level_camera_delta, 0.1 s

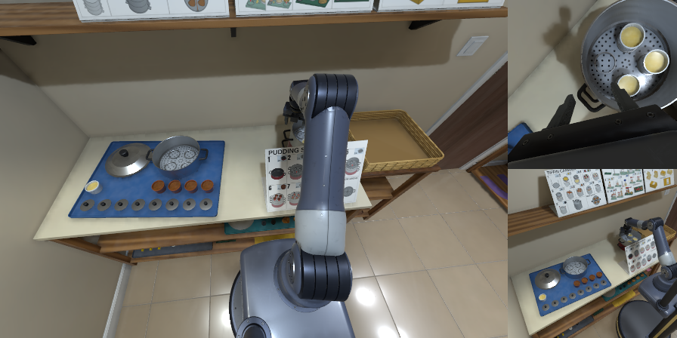R 198 613 708, 11 96 28, 93 0 -36, 70. Base. Head -6 54. Camera 1593, 0 81 58, 100 0 0

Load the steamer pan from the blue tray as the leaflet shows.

R449502482500489500500 B500500500 E500500
